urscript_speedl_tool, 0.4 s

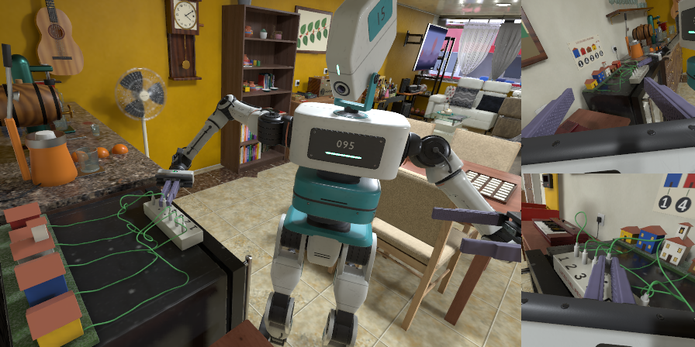R -278 502 810, 3 13 -99, -100 -1 -3, 11. L 384 300 450, -97 7 21, 22 15 96, 128. Base. Camera 590, 3 42 91, 100 -7 0

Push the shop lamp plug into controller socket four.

speedl(in_tool([-0.013, -0.003, 0.003, 0.00, 0.01, 0.00]), a=5) # right
rq_move(255) # right
speedl(in_tool([0.000, 0.000, 0.000, 0.00, 0.00, 0.00]), a=5) # left
rq_move(0) # left
set_base([0.000, 0.000, 0.000])
